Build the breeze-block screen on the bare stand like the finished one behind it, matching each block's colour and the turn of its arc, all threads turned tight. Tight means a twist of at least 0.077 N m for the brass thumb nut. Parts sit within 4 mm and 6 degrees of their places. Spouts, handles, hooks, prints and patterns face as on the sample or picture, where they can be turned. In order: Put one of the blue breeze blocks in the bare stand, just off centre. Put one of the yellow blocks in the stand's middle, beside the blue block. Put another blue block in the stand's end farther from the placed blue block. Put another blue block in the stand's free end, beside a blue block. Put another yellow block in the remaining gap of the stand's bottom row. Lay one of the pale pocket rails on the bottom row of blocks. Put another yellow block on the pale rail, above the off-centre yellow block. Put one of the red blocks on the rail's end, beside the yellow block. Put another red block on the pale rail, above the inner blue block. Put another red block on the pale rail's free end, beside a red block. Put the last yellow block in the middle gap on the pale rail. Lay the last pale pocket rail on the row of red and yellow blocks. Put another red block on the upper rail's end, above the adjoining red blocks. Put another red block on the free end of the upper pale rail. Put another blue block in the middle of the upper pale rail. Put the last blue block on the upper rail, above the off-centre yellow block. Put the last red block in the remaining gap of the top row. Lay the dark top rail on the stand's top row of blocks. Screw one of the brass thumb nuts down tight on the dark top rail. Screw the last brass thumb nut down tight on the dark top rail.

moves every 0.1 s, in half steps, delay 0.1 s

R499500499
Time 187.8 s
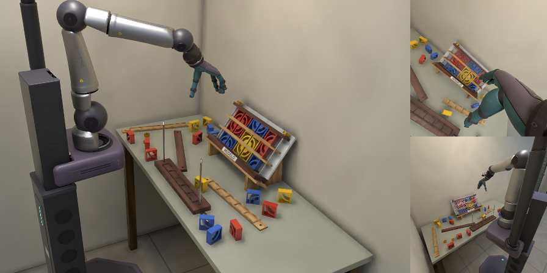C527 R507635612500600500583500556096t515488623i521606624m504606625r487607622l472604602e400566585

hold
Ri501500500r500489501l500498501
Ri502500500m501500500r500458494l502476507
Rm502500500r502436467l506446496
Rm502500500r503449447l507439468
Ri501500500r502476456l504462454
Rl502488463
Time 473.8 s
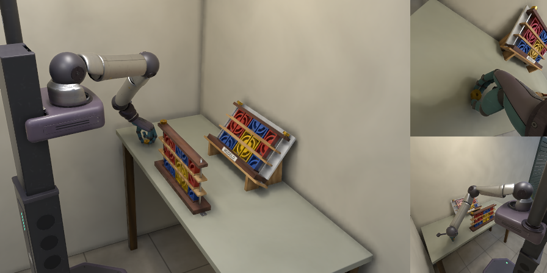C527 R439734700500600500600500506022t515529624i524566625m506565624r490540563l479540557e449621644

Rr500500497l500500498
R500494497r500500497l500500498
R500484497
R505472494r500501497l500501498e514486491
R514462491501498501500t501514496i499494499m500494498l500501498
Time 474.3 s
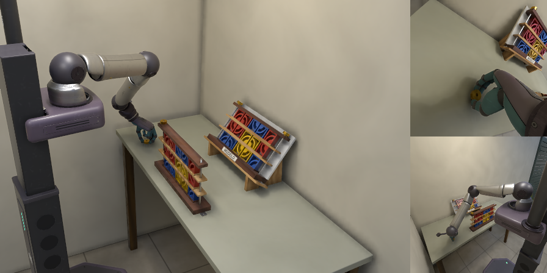C527 R439733700500600500600500506022t515528624i523565625m506565625r490540559l479540554e449621644

R531452480501492501500l500501498
R556440467500484500500r499501499l500501498
R578430451500476500500t501515496i499492498m500493497
R594426439500472500500t501517495i499491497m500492497r500501499
R601426432500468500500t501519494i499490497m500491496r500502499e575406403
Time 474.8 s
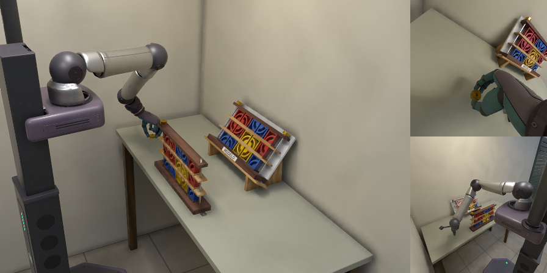C527 R449722694500600500599500516022t515528624i523566625m506565625r490542557l478542551e458611637

R602426427500468500500t501520493m500490496e567406394
R599428422500466500500e557410390
R596430416500466500500e547406384
R592432411500466500500e535410382
R588436404500466500500e525410375
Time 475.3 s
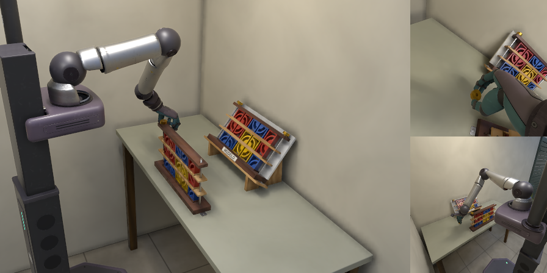C527 R469707678500600500592500539021t515529623i524565625m507565625r490543556l478542551e471591616

R582436399500466500500e514414373
R577438392500464500500e503416369
R568438387500464500500e492420367
R562440381500464500500e482424366
R554442379500466500500e472430368
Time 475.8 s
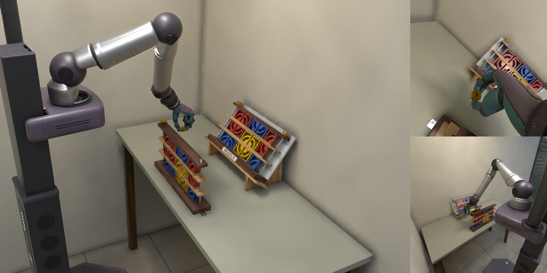C527 R486694657500600500579500561021t515529623i524565625m507565625r490543556l478542551e474573589

R548442377500466500500e462436368
R540442373500466500500e454444368
R535442370500464500500e447450370
R529442371500464500500e440458375
R526444371499464501500
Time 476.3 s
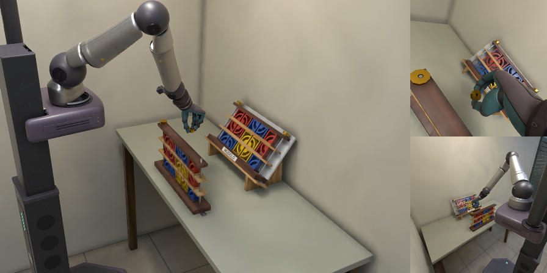C527 R495682631501600500562499579021t515529623i524565625m507565625r490543556l478542551e465560561

R523446368499466501500
R522448367499466501500e430482395
R522454364500466500500e432492402
R520460363501466501500e437500415
R523468363501466501500
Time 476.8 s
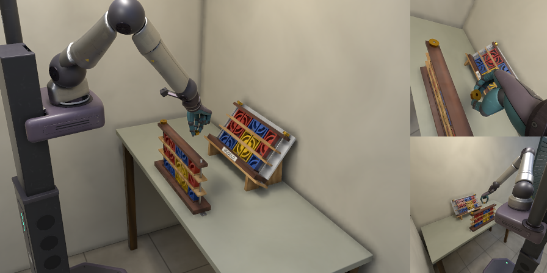C527 R500672603500600500540500592021t515529623i524565625m507565625r490543556l478542551e451554538

R523476363501466501500
R522490373500466500500
R520502387500466500500
R515514414499468501500
R511522443499472501500
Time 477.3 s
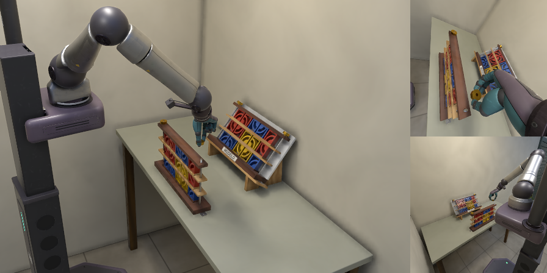C527 R504669576500600501516499599021t515529623i524565625m507565625r490543556l478542551e442559524

R505522470499478501500
hold
R500506497
Rt501513497i499494499m499493498
hold
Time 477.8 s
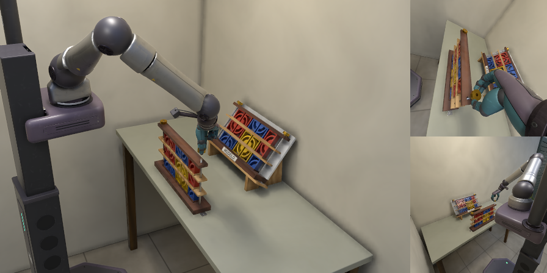C527 R505672571499600500504500600021t515529623i524565625m507565625r490543556l478542551e444564521

Ri499494498
Rm500493497
hold
hold
hold
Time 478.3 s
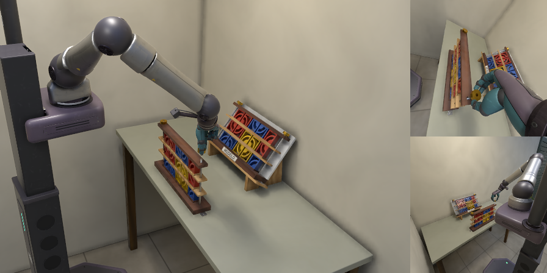C527 R505672571499600500505500600022t515528624i524565625m506565625r490543556l478542551e444564521

hold
R495498503
hold
R495500503
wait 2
R497504503501498499500
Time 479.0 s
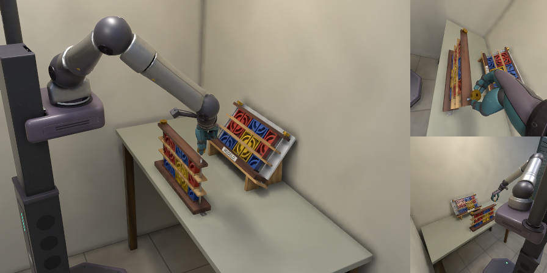C527 R505673571499600500505500600022t515528624i524565625m506565625r490543556l478542551e444564521

R499512501
R499524501
R499532499
R497530500499500499500
R497522500
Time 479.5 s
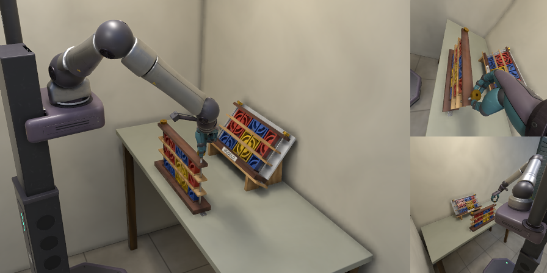C527 R505676571500600501504499600022t515528624i524565625m506565625r490543556l478542551e446567520

R497512500
R497506500
R497506500t501515496
Rt501518495i499492498m500492497
Rt501520494i499491498m500491497
